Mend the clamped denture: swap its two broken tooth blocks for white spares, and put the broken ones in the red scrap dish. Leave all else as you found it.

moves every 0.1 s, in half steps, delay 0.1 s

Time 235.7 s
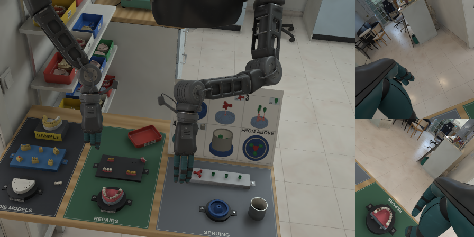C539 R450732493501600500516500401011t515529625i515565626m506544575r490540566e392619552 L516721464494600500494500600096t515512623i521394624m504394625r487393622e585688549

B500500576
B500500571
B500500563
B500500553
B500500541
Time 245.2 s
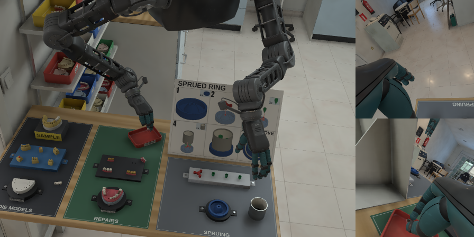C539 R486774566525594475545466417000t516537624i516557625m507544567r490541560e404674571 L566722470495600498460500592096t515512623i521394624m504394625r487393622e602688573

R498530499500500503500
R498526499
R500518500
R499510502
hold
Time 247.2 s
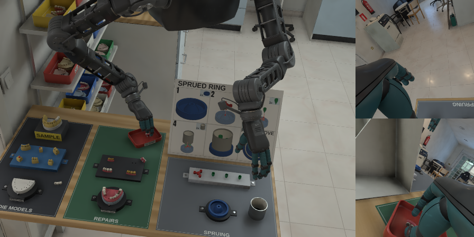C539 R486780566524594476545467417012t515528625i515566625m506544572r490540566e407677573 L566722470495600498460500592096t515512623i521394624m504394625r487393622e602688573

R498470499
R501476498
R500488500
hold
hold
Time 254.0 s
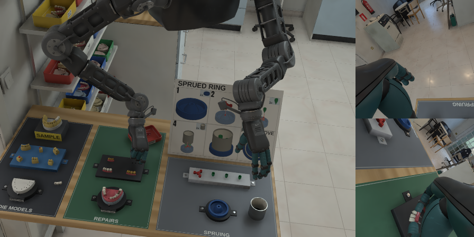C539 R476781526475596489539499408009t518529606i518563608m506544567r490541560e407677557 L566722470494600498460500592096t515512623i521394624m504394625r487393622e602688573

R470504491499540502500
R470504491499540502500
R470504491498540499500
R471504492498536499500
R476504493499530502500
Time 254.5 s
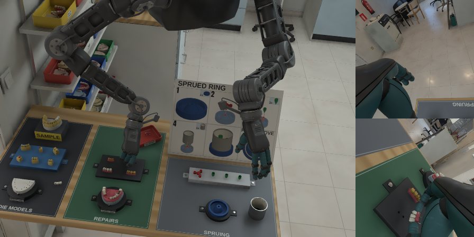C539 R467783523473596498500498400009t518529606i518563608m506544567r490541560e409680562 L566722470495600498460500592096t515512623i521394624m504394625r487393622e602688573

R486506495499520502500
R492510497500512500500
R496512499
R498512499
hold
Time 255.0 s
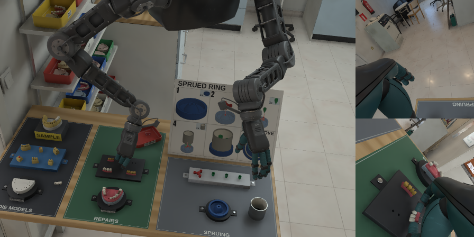C539 R464785523473596502487498401009t518529606i518563608m506544567r490541560e410682565 L566722470495600498460500592096t515512623i521394624m504394625r487393622e602688573

hold
hold
Ri501498499r500500499
Ri500499500r500500499
Rt500499500i500501500r500500501
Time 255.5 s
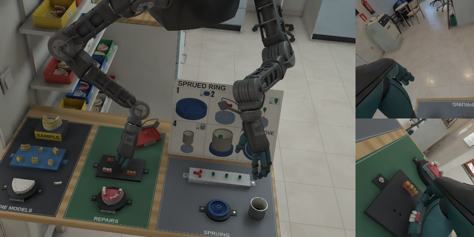C539 R464785523473596502487498401009t518529606i518563608m506544567r490541559e411683565 L566722470495600498460500592096t515512623i521394624m504394625r487393622e602688573

Rt500496500i500503500r500500501
Rt499494501i499505499
Rt499494500i499507499m500500503r500499503
Rt499498500i499505500m500500505r500499504
Rm500500506r500499504
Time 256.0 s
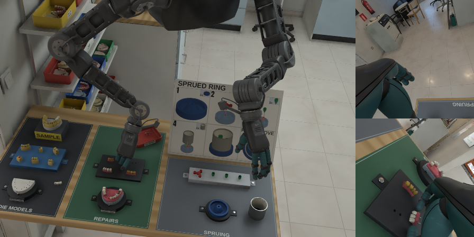C539 R464785523473596501487498401019t517522607i517570607m506544569r490541562e411683565 L566722470495600498460500592096t515512623i521394624m504394625r487393622e602688573

Rr500500503
Rm500500502
Rm500500501
Rr500500501
hold
Rt500497500i500502500
R500488500
R500474500t500498500i500502500e489486487
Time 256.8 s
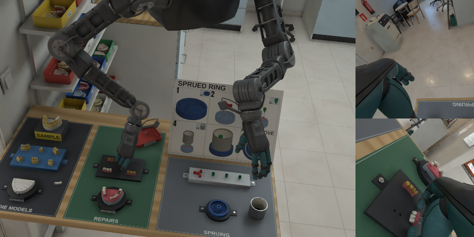C539 R464785523473596501487498401021t516521606i517572608m506544574r490540566e411683565 L566722470495600498460500592096t515512623i521394624m504394625r487393622e602688573

R500466500500496500500
R500468500503492500500
R499480502506482499500
R500492500507474500500
R499500502510468500500
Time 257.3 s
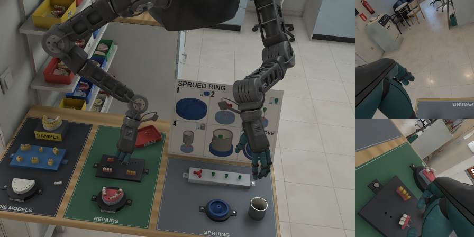C539 R464779523473596501496500400023t516520606i517573608m506544574r490540566e407677561 L566721470495600498460500592096t515512623i521394624m504394625r487393622e602688573

R500502500513464499500
R498500499513462499500
R500500500513462499500
R499500502513462499500
R500500500511462498500
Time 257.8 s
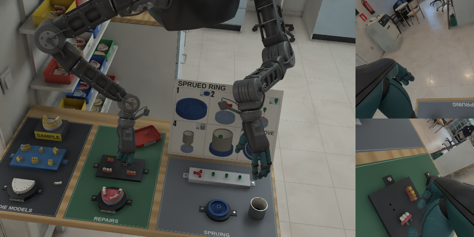C539 R464779523473596503528511405023t516520606i517573608m506544574r490540566e403668552 L566722470495600498460500592096t515512623i521394624m504394625r487393622e602688573

R498500499511462498500
R500502500513462499500
R500500500513462499500
R500500500513462499500
R498500499511462498500
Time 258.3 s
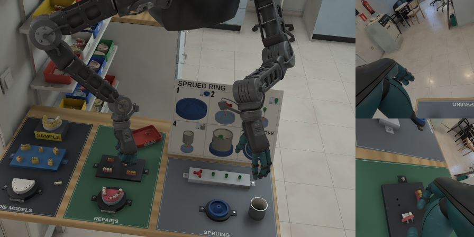C539 R464779523473596503558519421023t516520606i517573608m506544574r490540566e402660543 L566722470495600498460500592096t515512623i521394624m504394625r487393622e602688573

R498500499511462498500
R498500499513462499500
R500500500513462499500
R500500500513462499500
R500502500511464498500
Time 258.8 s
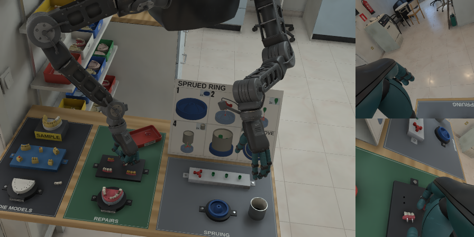C539 R464779523472596504581526448023t516520606i517573608m506544574r490540566e403654535 L566722470495600498460500592096t515512623i521394624m504394625r487393622e602688573

R500500497511464498500
R500500500513462499500
R500500500513462499500
R501502498511462498500
R498500499510462500500
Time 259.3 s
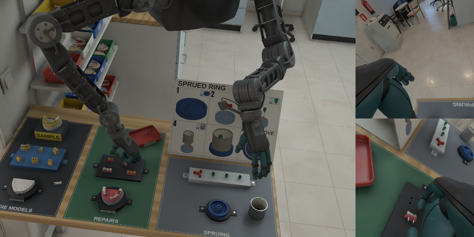C539 R464779523472596504594529480023t516520606i517573608m506544574r490540566e405651530 L566722470495600498460500592096t515512623i521394624m504394625r487393622e602688573

R500500497512462501500
R498502499512462501500
R502502501513462499500
R500502503513462499500
R502500501513460499500
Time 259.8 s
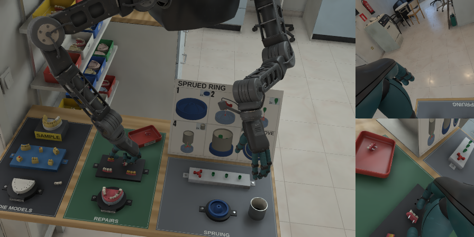C539 R464780523471595504595528516023t516520606i517573608m506544574r490540566e408652526 L566722470495600498460500592096t515512623i521394624m504394625r487393622e602688573

R502500501513460499500
R502500501513462499500
R500502500513462499500
R500502500513462499500
R500502500513462499500
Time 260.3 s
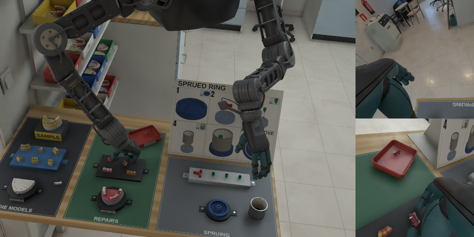C539 R464780524470595505584524550023t516520606i517573608m506544574r490540566e410656525 L566722470495600498460500592096t515512623i521394624m504394625r487393622e602688573

R502500501512462501500
R500500500510462500500
R501502498511462498500
R500502500513462499500
R502500501512462501500
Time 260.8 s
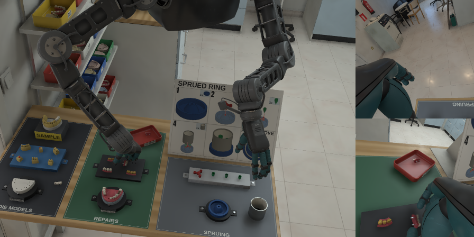C539 R464780523470595504562516577023t516520606i517573608m506544574r490540566e414662523 L566722470495600498460500592096t515512623i521394624m504394625r487393622e602688573

R500500503512462501500
R500502500512462501500
R500502500512462501500
R502500501513462499500
R502500501512464501500
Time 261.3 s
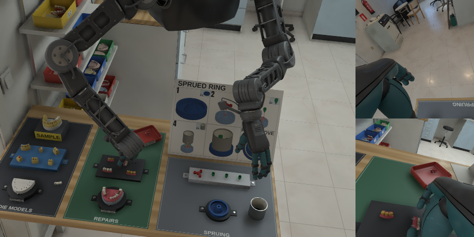C539 R464780524469595503532507594023t516520606i517573608m506544574r490540566e419668521 L566722470495600498460500592096t515512623i521394624m504394625r487393622e602688573

R500502500510468500500
R500502500507476500500
R499500502504484501500
hold
hold
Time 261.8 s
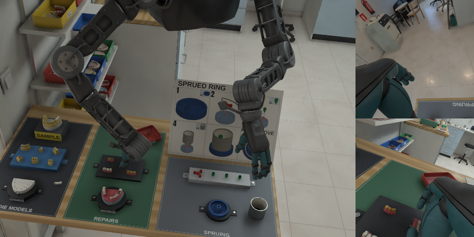C539 R464780524469595503511500599023t516520606i517573608m506544574r490540566e423673520 L566722470495600498460500592096t515512623i521394624m504394625r487393622e602688573

hold
R501504498t500502500i500499500
R503508500t500504499i500497499m500500498r500500498
R504514501501500498500t500501500i500499500m500500501r499500500
R503518502t500503499i500497499m500500499r500500498
R504522501t500499500i500499500m500500501r500500501
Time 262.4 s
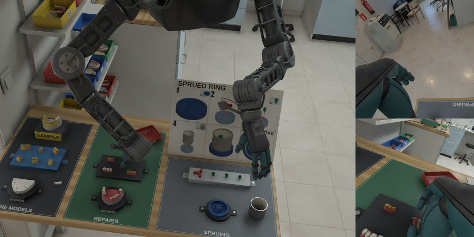C539 R465782524469595503511500599020t516523606i517572607m506544573r490540565e424674520 L566722470495600498460500592096t515512623i521394624m504394625r487393622e602688573

R503520500t500502500i500497500m500500498r500500499
R504516501t500499500i500499500m500500501r500500501
R500510500i500501501r500500501
hold
Rt500500501
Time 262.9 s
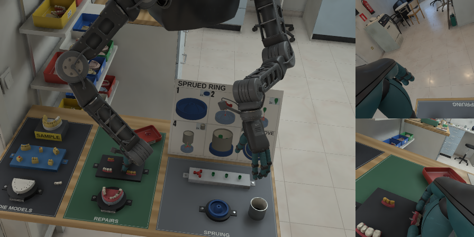C539 R466786524469595504511500599018t517524606i517569607m506544573r490540565e426677520 L566722470495600498460500592096t515512623i521394624m504394625r487393622e602688573

hold
Rt500499501
Rt501504501i500496501
R499504502
Ri500495500
Rt500503500i501495500
Ri501495500
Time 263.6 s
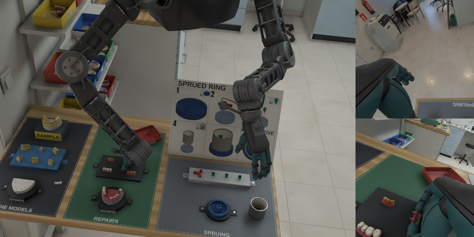C539 R466786524469595503511500599013t518527606i517566608m506544574r490540566e426677520 L566722470495600498460500592096t515512623i521394624m504394625r487393622e602688573

Rt499499500i500498500
Rt499500499i500499499m500500499r500500499
Rt499501499i500499499m500500497r500500497
Rt500503500i500498500
Rm500500497r500500497
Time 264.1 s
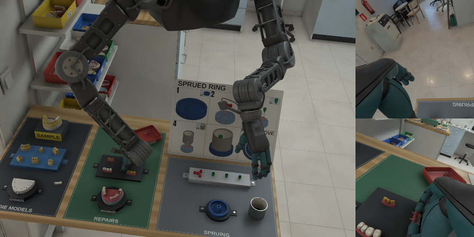C539 R466786524469595503511500599011t518528605i518563607m506544572r490540564e426677520 L566722470495600498460500592096t515512623i521394624m504394625r487393622e602688573

Rm500500497r500500497
hold
Ri501497499m500500497r500501498
hold
hold
Re505494489
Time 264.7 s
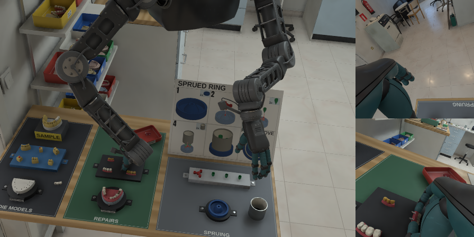C539 R466786524469595503511500599009t518529606i518563607m506544567r490541560e426677520 L566722470495600498460500592096t515512623i521394624m504394625r487393622e602688573

Re510486480
Re513484475
Re513482475
Re516484474
Re515484476
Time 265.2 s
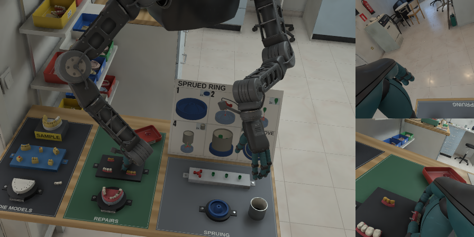C539 R466786524469595503511500599009t518529606i518563607m506544567r490541560e428674516 L566722470495600498460500592096t515512623i521394624m504394625r487393622e602688573

Re516484477
Re515484479
hold
hold
hold
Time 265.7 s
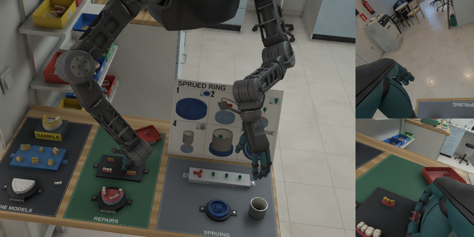C539 R466786524469595503511500599009t518529606i518563607m506544567r490541560e431670510 L566722470495600498460500592096t515512623i521394624m504394625r487393622e602688573

R497488500
R496474502498500499500
R497472500493504495500i500497499r500500499
R500482500491510491500t500500499i500498499
R503492500487518488500m500500501r500500501
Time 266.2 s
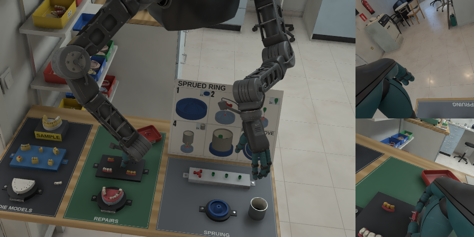C539 R465782524471596501513503599009t518529606i518563607m506544567r490541559e428667511 L566721470494600498460500592096t515512623i521394624m504394625r487393622e602688573

R503496500482524484500r500500501
R503498500477528484500
R503500500477530484500
R504500501477530481500
R504500501477530481500
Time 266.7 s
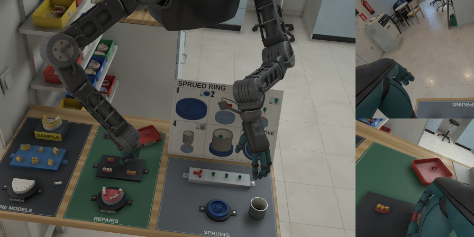C539 R467781523482598489536516592010t518529606i518563607m506544568r490541560e419660515 L566721470494600498460500592096t515512623i521394624m504394625r487393622e602688573

R504498501477528481500
R504500501477528481500
R504500501477528481500
R503502502477528484500
R504500501479526485500
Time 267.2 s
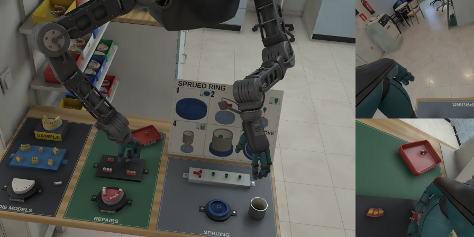C539 R468781522493596472561526575010t518529606i518563607m506544568r490541560e412653520 L566722470494600498460500592096t515512623i521394624m504394625r487393622e602688573

R505500503483522486500
R503500502487518488500
R503500502488516489500
R503500502488514489500
R503502502489514492500
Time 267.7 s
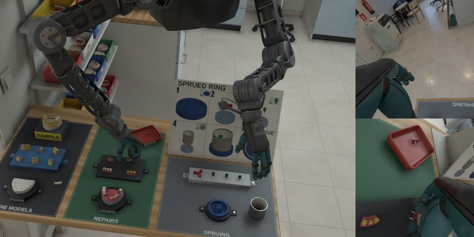C539 R470781522496591460576529558010t518529606i518563607m506544568r490541560e409652524 L566722470494600498460500592096t515512623i521394624m504394625r487393622e602688573

R503502502489514492500
R503502502489514492500e484512533
R503502502487516491500
R506502499485518490500e483518544
R505502503484520488500
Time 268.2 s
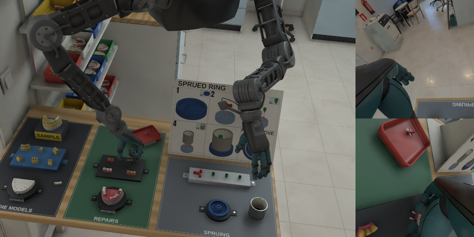C539 R470781522497587451584528546010t518529606i518563607m506544568r490541560e405655533 L566722470494600498460500592096t515512623i521394624m504394625r487393622e602688573

R507502500480524486500e480530577
R508504503478528482500
R509504501477528481500e486546623
R506504502476530483500e497546625
R508502499474530484500
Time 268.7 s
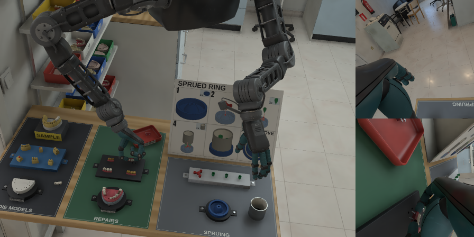C539 R472782521496577437596521519010t518529606i518563607m506544568r490541560e401664555 L566722470494600498460500592096t515512623i521394624m504394625r487393622e602688573

R509502501476528485500
R507502500479526485500
R508504499480522486500
R506510499485516490500
R504512501492508494500
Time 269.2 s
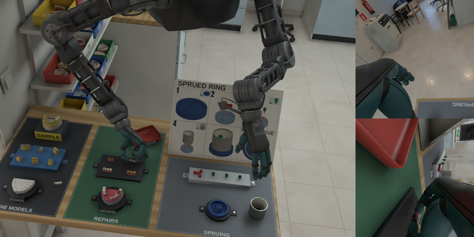C539 R473782521489565425599509493010t518529606i518563607m506544568r490541560e404673575 L566722470494600498460500592096t515512623i521394624m504394625r487393622e602689573

R503508500497504498500
hold
hold
hold
R500500497497498498500
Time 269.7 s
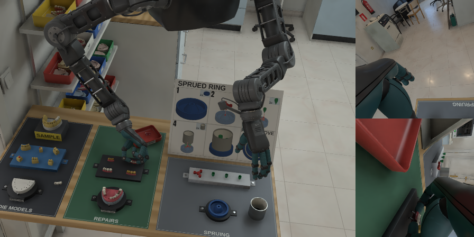C539 R474783521487563424599507490010t518529606i518563607m506544568r490541560e406676576 L566722470495600498460500592096t515512623i521394624m504394625r487393622e602689573

R500500497495494494500
R501500496493494493500
R500502497493494493500t500501500r500500501
R501504498495496494500m500500501
R500504500i500498500
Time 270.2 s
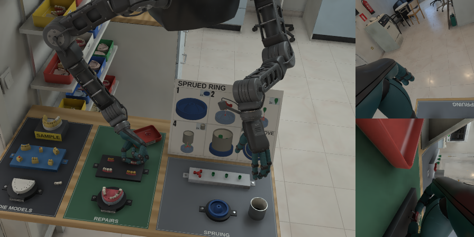C539 R474783520494560420600502494009t518529606i518563607m506544568r490541561e406676572 L566722470495600498460500592096t515512623i521394624m504394625r487393622e602689573

R502504501
R502504501m500500501r500500501
R499502502501500498500
R499502504501500496500
R499502509499500494500
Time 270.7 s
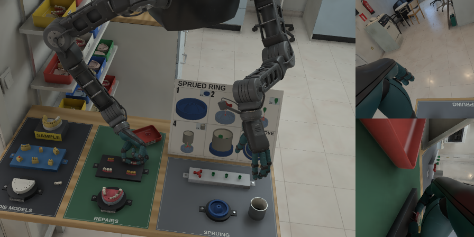C539 R474784520495560420600500494009t518529606i518563608m506544569r490541562e406677571 L566722470495600498460500592096t515512623i521394624m504394625r487393622e602688573

R497500510499500494500
R499500509501500496500t501500500
R500500507
R500502507501498498500
R500504507
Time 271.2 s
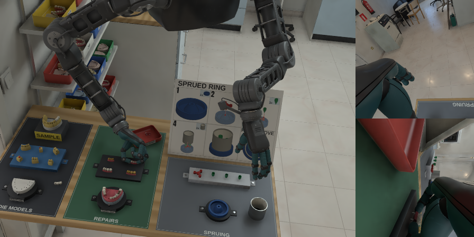C539 R474784521498559420600496494010t517529606i518563608m506544569r490541562e406676570 L566721470495600498460500592096t515512623i521394624m504394625r487393622e602689573

R499504504
hold
hold
Rt501500500i500499499
Rt501500500i500499500
Rt500498500i500502500
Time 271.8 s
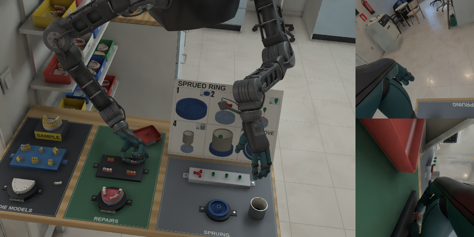C539 R474784521498560420600496495010t517529606i518564608m506544569r490541562e406676570 L566721470495600498460500592096t515512623i521394624m504394625r487393622e602689573

Rt500495502i500504500
Rt500493501i499508499m500500501r500500501
Rt500493501i499508499m500500503r500499503
R500500500t501494500i499505499m500500504r500499503
Rt502496500i500501500
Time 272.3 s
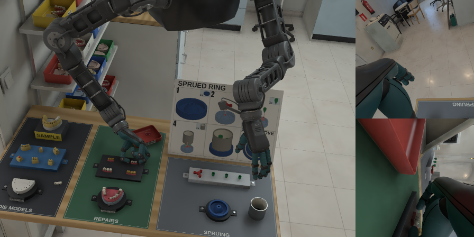C539 R474784522499560420600496495019t515523607i517571608m506544571r490541563e406676570 L566722470495600498460500592096t515512623i521394624m504394625r487393622e602689573

Ri500498501r500500501
Rt502499500i500498500m500500501r500500501
hold
Rt502500500
hold
Rt502501500
hold
R500492500
R502478501t502501501
R500474500t500502500
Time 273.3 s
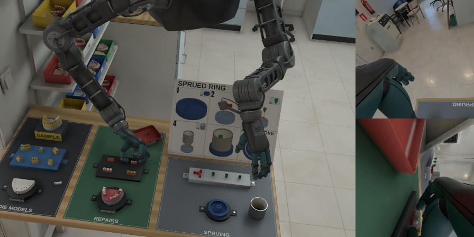C539 R474783522498560420600496495021t518521606i517571607m506544574r490540566e406676570 L566722470495600498460500592096t515512623i521394624m504394625r487393622e602689573

Rt499502500
hold
hold
Rt500500501i500501502
R500498500t500495509i498508511
Rt501483516i498521516
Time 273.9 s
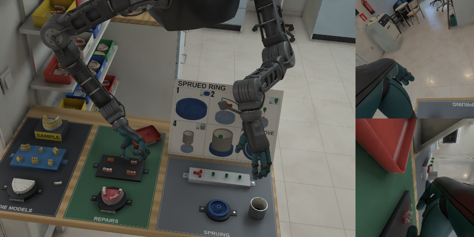C539 R474780522499560420600496495019t517523607i517571608m506544574r490540566e404674569 L566722470495600498460500592096t515512623i521394624m504394625r487393622e602689573

Rt501472515i499527513
Rt499473507i501520505
Ri501512499
Rt497493498
Rt498497499
